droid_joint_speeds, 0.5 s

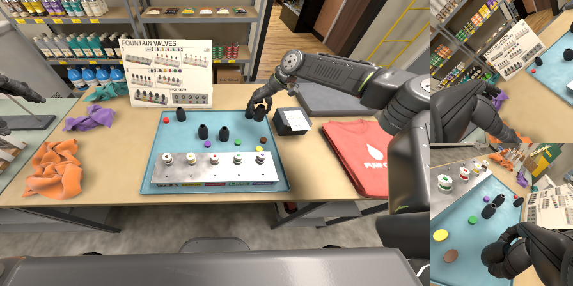R joints 97 39 -107 71 121 -63 -55, 594 -195 114, -3 -18 -98, 21 96 -18, 37, tips 13 14 104, 20 65 105, 5 64 105, -8 34 51, -17 33 46. L joints 45 114 -24 124 103 -65 24, 382 402 307, 0 0 -100, -100 0 0, 81, tips 13 10 103, 18 -89 104, 3 -89 105, -11 -90 102, -24 -88 86. Torso joints 666. Base. Head -1 53. Camera 127 -1 528, 60 -2 -80, -2 -100 0

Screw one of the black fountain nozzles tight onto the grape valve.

[0.36, -0.11, -0.47, 0.31, 0.43, -0.51, -1.64, 0.72, -0.002, -0.001, -0.002, 0.000, 0.000, 0.000, 0.000, 0.002, -0.001, 0.000, 0.002, -0.006, -0.001, 0.002, -0.003, 0.00, 0.00, 0.00, 0.00, 0.00, 0.00, 0.00, 0.00, 0.000, 0.000, 0.000, 0.000, 0.000, 0.000, 0.000, 0.000, 0.000, 0.000, 0.000, 0.000, 0.000, 0.000, 0.000, 0.000, 0.000, 0.000, 0.000, 0.00, 0.00]
